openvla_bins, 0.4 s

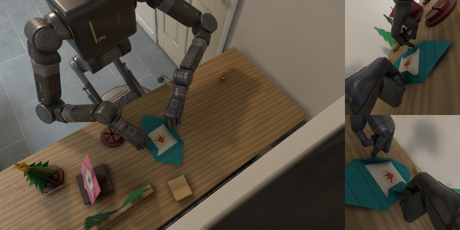R -126 123 962, 16 58 80, 88 29 -39, 0, tips 21 44 80, 18 46 123, 6 44 74, -10 40 66, -22 38 60. L -2 44 1000, 6 74 67, 44 -63 65, 0, tips 21 -44 80, 17 -49 125, 6 -44 74, -10 -40 66, -22 -38 59. Camera 928, 2 -46 -89

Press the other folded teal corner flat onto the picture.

128 124 120 128 128 128 0 128 128 128 128 129 128 128 128 128 128 128 128 128 128 128 127 132 137 128 128 128 0 128 128 128 128 128 128 128 128 128 128 128 128 128 128 128
